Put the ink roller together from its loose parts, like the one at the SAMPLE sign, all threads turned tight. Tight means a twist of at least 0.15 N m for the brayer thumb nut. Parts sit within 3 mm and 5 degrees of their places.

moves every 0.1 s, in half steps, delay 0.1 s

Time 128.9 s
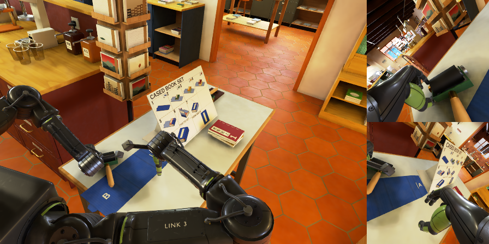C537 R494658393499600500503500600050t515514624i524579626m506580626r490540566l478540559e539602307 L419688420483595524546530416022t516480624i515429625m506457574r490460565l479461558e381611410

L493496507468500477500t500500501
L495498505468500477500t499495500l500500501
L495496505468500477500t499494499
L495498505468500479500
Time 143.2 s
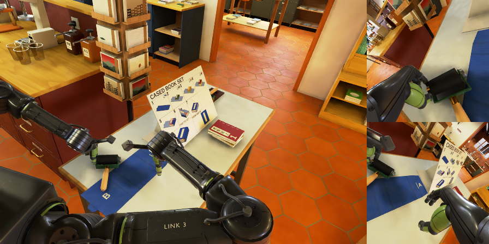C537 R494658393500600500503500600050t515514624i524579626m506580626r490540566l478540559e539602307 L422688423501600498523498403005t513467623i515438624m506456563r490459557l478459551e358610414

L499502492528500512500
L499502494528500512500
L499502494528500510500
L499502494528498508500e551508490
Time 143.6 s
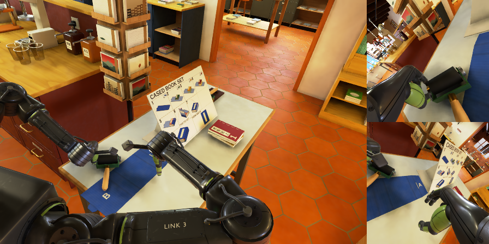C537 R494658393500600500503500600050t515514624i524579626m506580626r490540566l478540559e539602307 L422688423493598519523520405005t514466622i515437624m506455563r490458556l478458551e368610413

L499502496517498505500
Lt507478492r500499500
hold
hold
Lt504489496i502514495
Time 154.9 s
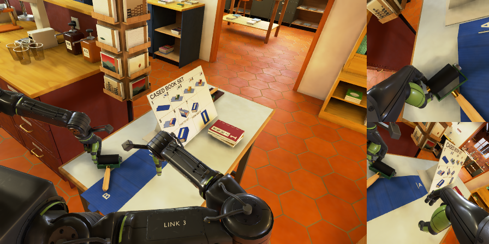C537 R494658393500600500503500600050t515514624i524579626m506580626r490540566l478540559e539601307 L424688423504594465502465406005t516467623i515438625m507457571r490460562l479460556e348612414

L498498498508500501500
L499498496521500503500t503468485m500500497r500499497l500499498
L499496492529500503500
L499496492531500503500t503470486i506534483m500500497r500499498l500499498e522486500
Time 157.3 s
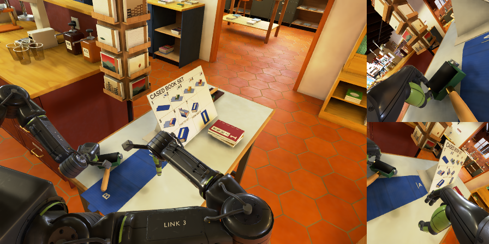C537 R494658393500600500503500600050t515514624i524579626m506580626r490540566l478540559e539601307 L424687422496594534502534406001t515463622i516439624m507455563r490458556l478458551e369613413

Lt500514502i500489501m500501506r500502506l500501503
Lt500508502i500492501m499500506r500501504l501502505
Lt500502501i499499501m499500506l501501503
Li499502500m500500505r500500502
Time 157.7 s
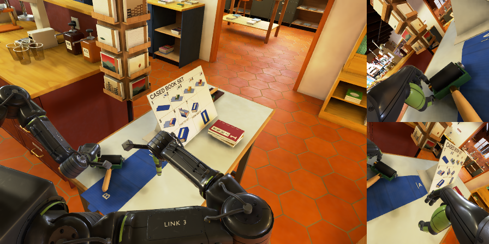C537 R494658393500600500503500600050t515514624i524579626m506580626r490540566l478540559e539601307 L424688422496594534502534406020t515477624i516427625m507456569r490460561l478460555e369613413

Lt500501500m500500502l500500502
L496500499m500500502r500500502
L494500499498500500500r500500502
L494498501488500498500r500500502l501500502
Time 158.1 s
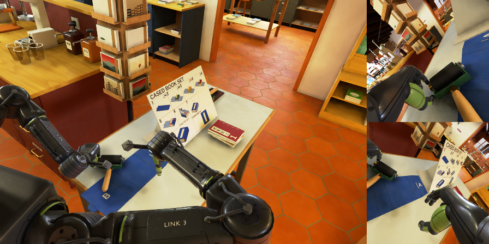C537 R494658393500600500503500600050t515514624i524579626m506580626r490540566l478540559e539601307 L424688422496594533502534406019t515476624i515429625m506456573r490459563l478460557e369613413

L495498505475500498500t499502500r500500502
L495496505467500497500
L495496505465500496500e452484504
L497496505463500494500t500499500
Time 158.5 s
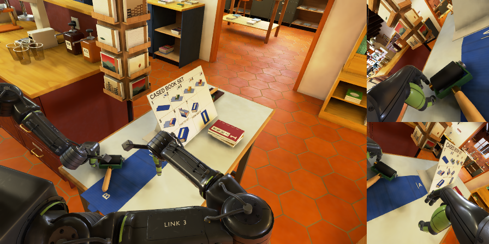C537 R494658393500600500503500600050t515514624i524579626m506580626r490540566l478540559e539601307 L423688423497598518502518402020t515478624i515429625m506456574r490459566l479460559e362611414

L497496507465500496500t500499500
L497496507469500495500
L497498505473500496500
L498498502481500497500
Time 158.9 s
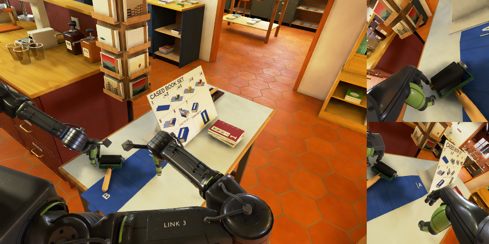C537 R494658393500600500503500600050t515514624i524579626m506580626r490540566l478540559e539601307 L423688423501600492503492400019t515477624i515429625m506456574r490459566l479460559e353610414

L500496500489500498500
hold
hold
L494486499t500503500i500497500e498484498
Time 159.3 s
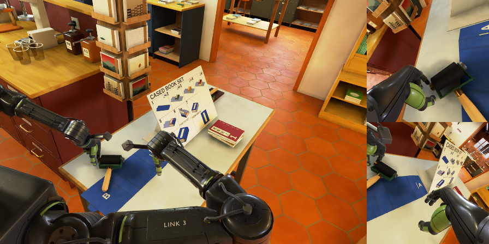C537 R494658393500600500503500600050t515514624i524579626m506580626r490540566l478540559e539601307 L423687423502598482503482402019t515477624i515429625m506456574r490459566l479460559e351610414

L490470500t500514500i500487500
L489450498
L491436497500502500500
L491444497502510502500t500503500
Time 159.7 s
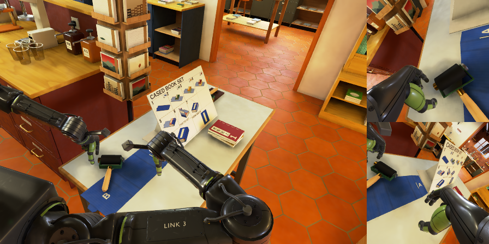C537 R494658393500600500503500600050t515514624i524579626m506580626r490540566l478540559e539602307 L422682423502598483503483402035t515488624i515419625m506456574r490459566l479460559e349606414

L489460498506520501500
L488456498512534500500
L483446497516542499500
L479440495518546497500e442464481
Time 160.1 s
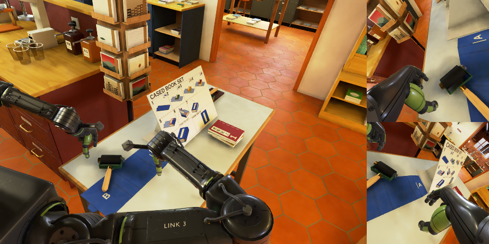C537 R494658393500600500503500600050t515514624i524579626m506580626r490540566l478540559e539602307 L420671423500599487488487402039t515491624i515416625m506456574r490459566l479460559e344600412

L475438496515544495500
L459438497512532496500
L445444497506520499500
L445456499
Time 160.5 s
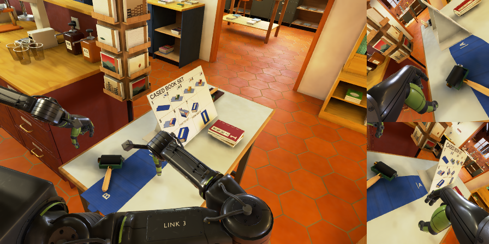C537 R494658393499600500503500600050t515514624i524579626m506580626r490540566l478540559e539601307 L415658422500600499459499409039t515491624i515416625m506456574r490459566l479460559e329594407

L457468499500502500500
L477484498
L491494497
hold
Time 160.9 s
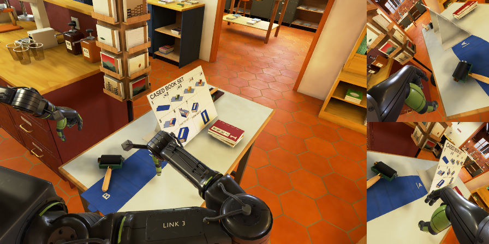C537 R494658393500600500503500600050t515514624i524579626m506580626r490540566l478540559e539601307 L406651422500600500455500411039t515491624i515416625m506456574r490459566l479460559e319593402

hold
L500498498
hold
hold
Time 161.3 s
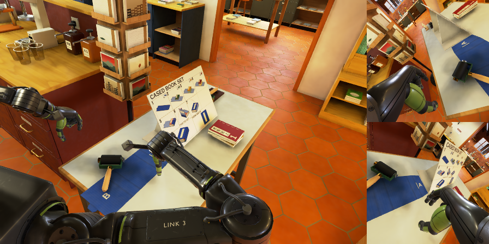C537 R494658393500600500503500600050t515514624i524579626m506580626r490540566l478540559e539601307 L406651422500600500455500411039t515491624i515416625m506456574r490459566l479460559e319593402

hold
hold
hold
hold
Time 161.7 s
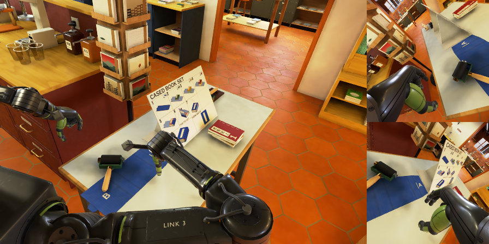C537 R494658393500600500503500600050t515514624i524579626m506580626r490540566l478540559e539601307 L406651422500600500455500411039t515491624i515416625m506456574r490459566l479460559e319593402

hold
hold
hold
hold
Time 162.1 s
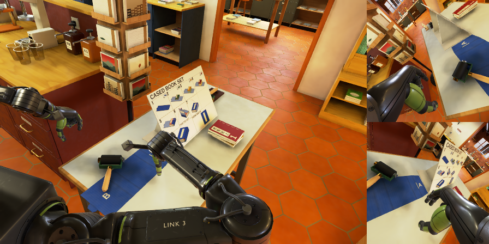C537 R494658393500600500503500600050t515514624i524579626m506580626r490540566l478540559e539601307 L406651422500600500455500411039t515491624i515416625m506456574r490459566l479460559e319593402

done
